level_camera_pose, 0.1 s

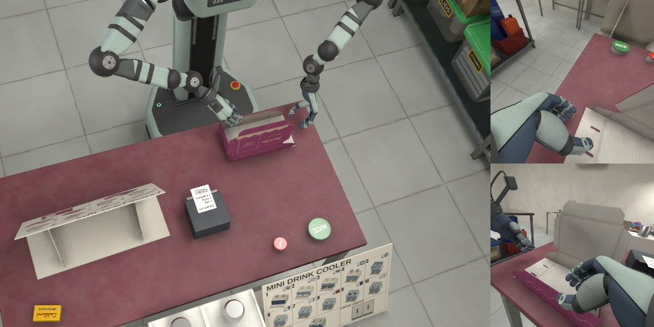R 166 1789 1057, 62 75 23, 43 -8 -90, 23, tips 13 22 104, 17 58 105, 4 57 105, -10 58 103. L 372 1801 1050, -62 65 -45, -79 -53 32, 48, tips 12 -9 105, 18 -70 105, 3 -70 105, -11 -70 102. Base. Camera 1876, 10 90 44, 99 -11 0
R542947514562575523543492410023t500500500i500500500m500500500r500500500 L593950513438565455421447532048t500500500i500500500m500500500r500500500 B500500500

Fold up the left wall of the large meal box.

R544948516563574524544492411024t500499500 L593951514439566457422440518048
